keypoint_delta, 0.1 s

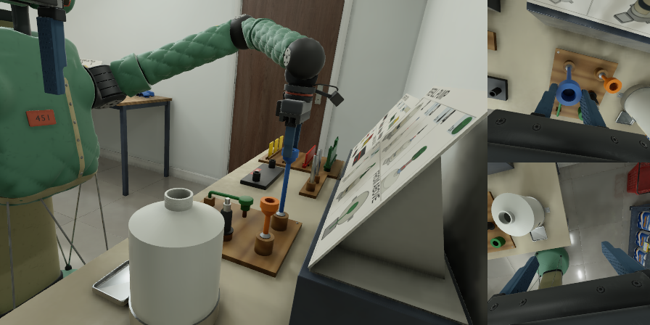R -223 36 270, 0 100 0, -36 0 -93, 110. L 131 181 684, 0 100 0, -40 0 -92, 40. Camera 394, 3 31 95, 100 -10 0

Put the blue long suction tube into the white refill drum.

R500500500500500500500500500 L499494500505501509497501492
